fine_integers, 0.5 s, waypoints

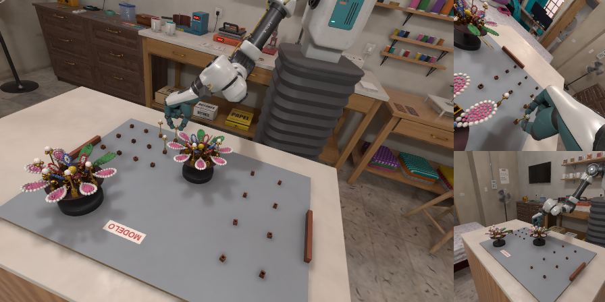R 398 -500 73, 0 -4 -100, -5 -100 4, 4, tips 15 32 124, 16 59 126, 6 44 71, -10 40 64, -21 40 57. Base. Camera 1015 -361 475, -80 5 -60, -7 98 16
39842,-49964,7340,31026,-764,77,380,1501,3242,12433,1587,5868,12578,636,4376,7124,-991,4024,6354,-2146,3990,5735,0,0,0

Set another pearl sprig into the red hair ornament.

39849,-50127,7376,31225,-632,-13,0,1584,3649,12395,1639,5522,12524,631,4365,7100,-991,4124,6254,-2120,3995,5726,1,-32,-2
